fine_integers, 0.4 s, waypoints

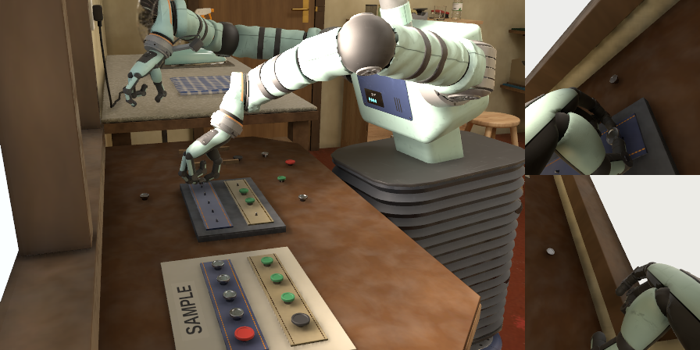R 680 -136 164, 0 0 -100, 91 42 0, 34, tips 12 8 93, 13 71 94, 6 36 62. L 623 53 34, 0 0 -100, -99 -14 0, 6, tips 15 -25 90, 15 -51 92, 6 -38 54. Base. Camera 926 990 406, -40 -85 -34, -91 42 0
67956,-13596,16382,16971,26406,41,3356,1225,751,9286,1253,7122,9358,559,3613,6243,62345,5268,3426,23665,-20654,-10,648,1490,-2533,9032,1548,-5113,9180,569,-3769,5430,0,0,0

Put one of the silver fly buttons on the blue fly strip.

67934,-13558,16411,16949,26372,61,3311,1230,744,9286,1219,7176,9390,560,3614,6254,62301,5306,2774,23651,-20647,88,0,1534,-2876,8906,1598,-4744,9033,569,-3672,5510,23,-25,0
